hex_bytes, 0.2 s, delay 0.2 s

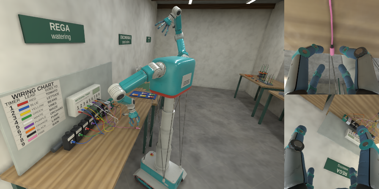R 182 -98 1557, -62 77 14, -40 -15 -90, 126, tips 0 -73 123, 72 0 123, 0 72 123, -72 0 123. L -28 719 1102, 24 97 -2, -60 17 78, 49, tips 0 31 124, 32 0 123, 0 -31 123, -31 0 123. Base. Camera 777, 2 36 93, 100 -5 0

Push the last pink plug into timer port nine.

80080080080080080000080080080080080080080080080080080080080B80E8E87FD7FB7E9B248007E880B7F3800800800800800815800800800800800
